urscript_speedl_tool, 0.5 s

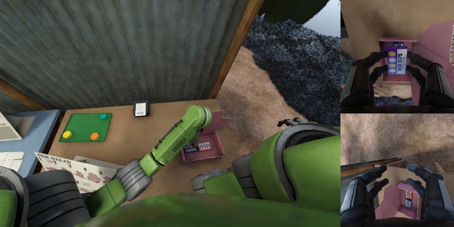R 537 526 224, 11 87 49, 12 47 -87, 43, tips 18 -30 146, 18 30 147, -18 30 147, -18 -29 147. L 96 629 217, 0 100 0, -14 0 99, 37, tips 18 26 146, 18 -27 146, -18 -27 146, -18 27 146. Base. Camera 850, 0 85 52, 100 0 0

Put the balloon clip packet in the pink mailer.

speedl(in_tool([-0.001, -0.001, -0.001, 0.00, 0.00, 0.00]), a=5) # right
rq_move(167) # right
set_thumb([0.000, 0.000, 0.000]) # right
set_index([0.000, 0.000, 0.000]) # right
set_middle([0.000, 0.000, 0.000]) # right
set_ring([0.000, 0.000, 0.000]) # right
speedl(in_tool([0.001, 0.000, 0.000, 0.00, 0.00, 0.00]), a=5) # left
rq_move(209) # left
set_thumb([0.000, 0.000, 0.000]) # left
set_index([0.000, 0.000, 0.000]) # left
set_middle([0.000, 0.000, 0.000]) # left
set_ring([0.000, 0.000, 0.000]) # left
set_base([0.005, -0.085, -0.004])
